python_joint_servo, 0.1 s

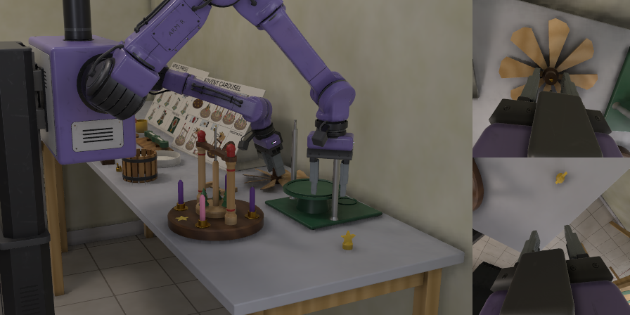R joints 145 16 -7 101 -1 -49 -44, 499 -360 172, 0 0 -100, 79 -62 0, 52. L joints 79 29 80 61 -87 -66 59, 685 214 44, 34 1 -94, 3 -100 0, 44. Torso joints 755. Base. Camera -245 -1464 591, 41 87 -26, 90 -43 0
right.servo_j([2.523, 0.285, -0.122, 1.764, -0.013, -0.852, -0.772])
right.gripper.move(0.052)
left.servo_j([1.380, 0.507, 1.392, 1.073, -1.523, -1.147, 1.032])
left.gripper.move(0.044)
torso.move(0.755)
base.move(0.000, 0.000, 0.000)

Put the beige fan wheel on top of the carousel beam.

left.servo_j([1.380, 0.506, 1.392, 1.071, -1.522, -1.146, 1.029])
left.gripper.move(0.000)
